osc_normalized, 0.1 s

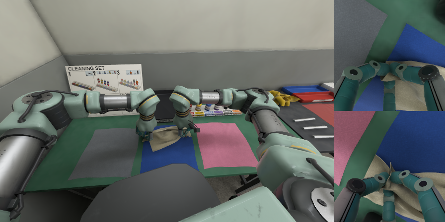R 415 -217 16, -3 -14 -99, 22 96 -14, 0, tips 0 -7 147, 8 5 146, -7 3 147. L 454 -22 15, 5 13 -99, 74 -67 -6, 0, tips 0 8 143, 5 -4 142, -8 -5 142. Base. Head -17 43. Camera 105 -26 507, 70 -22 -68, -30 -96 0

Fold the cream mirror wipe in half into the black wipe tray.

[0.002, -0.003, 0.016, 0.000, 0.000, 0.000, 0.49, 0.000, 0.000, 0.000, 0.000, 0.000, 0.000, 0.000, 0.000, 0.000, 0.004, 0.000, 0.016, 0.000, 0.000, 0.000, 0.81, 0.000, 0.000, 0.000, 0.000, 0.000, 0.000, 0.000, 0.000, 0.000, 0.000, 0.000, 0.000, 0.000, 0.000]
